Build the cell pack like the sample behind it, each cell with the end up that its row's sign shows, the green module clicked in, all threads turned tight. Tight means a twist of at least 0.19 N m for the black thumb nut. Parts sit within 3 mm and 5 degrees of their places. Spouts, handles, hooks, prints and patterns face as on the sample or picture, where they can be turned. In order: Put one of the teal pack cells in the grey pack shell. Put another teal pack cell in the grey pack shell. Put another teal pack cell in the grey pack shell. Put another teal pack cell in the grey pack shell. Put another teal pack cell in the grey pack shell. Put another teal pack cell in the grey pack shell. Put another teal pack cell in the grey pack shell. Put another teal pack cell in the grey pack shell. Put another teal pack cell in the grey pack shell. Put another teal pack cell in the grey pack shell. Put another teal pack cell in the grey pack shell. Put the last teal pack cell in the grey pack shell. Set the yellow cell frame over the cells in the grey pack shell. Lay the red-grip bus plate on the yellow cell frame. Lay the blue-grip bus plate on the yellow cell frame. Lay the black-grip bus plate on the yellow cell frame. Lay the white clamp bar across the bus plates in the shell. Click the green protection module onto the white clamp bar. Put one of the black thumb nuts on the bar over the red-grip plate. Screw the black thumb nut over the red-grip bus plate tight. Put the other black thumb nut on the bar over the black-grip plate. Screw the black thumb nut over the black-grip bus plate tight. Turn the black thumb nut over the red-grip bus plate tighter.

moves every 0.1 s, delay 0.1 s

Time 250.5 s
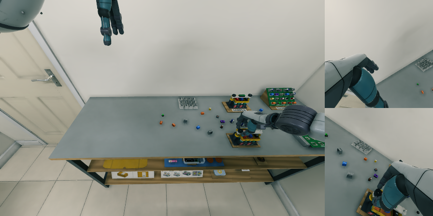C544 R609628344500600500499500600015t522534654i524584655m509555587e671538226 L458519367500600500500500400119t521514652i530370654m506370654e369531309

Rt482509500i517491500
Rt488510499i511491499
Rt497510499i503491499
Rt505510499i496491498
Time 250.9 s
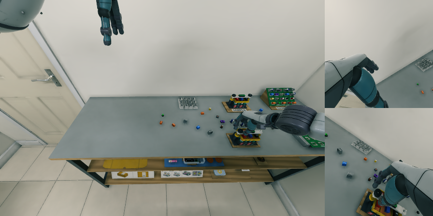C544 R609628344500600500499500600003t504542654i541575655m509555587e671538226 L458519367500600500500500400119t521514652i530370654m506370654e369531309

Rt507509499i494491498
Rt508505500i496495499
Rt508504500i496496499
Rt509503500i495497499
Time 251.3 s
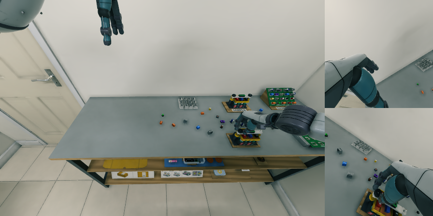C544 R609628344500600500499500600000t506546653i538572655m509555587e671538226 L458519367500600500500500400119t521514652i530370654m506370654e369531309

Rt510503499i494497498
Rt512503498i493497498
Rt512504498i492496498
Rt512505498i492495498
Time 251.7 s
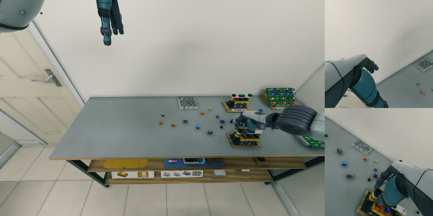C544 R609628344500600500499500600005t513541653i532577655m509555587e671538226 L458519367500600500500500400119t521514652i530370654m506370654e369531309

Rt511507498i494494498
Rt510508498
Rt505499500i498502500
Rt503496500i499505500
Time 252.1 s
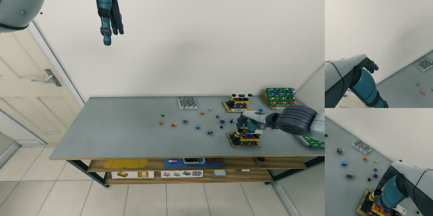C544 R609629344500600500499500600009t522538654i524579655m509555587e671538226 L458519367500600500500500400119t521514652i530370654m506370654e369531309

Rt501496500i499505500
Rt494497500i504503500
Rt486502500i512498500
Rt482507500i517493500
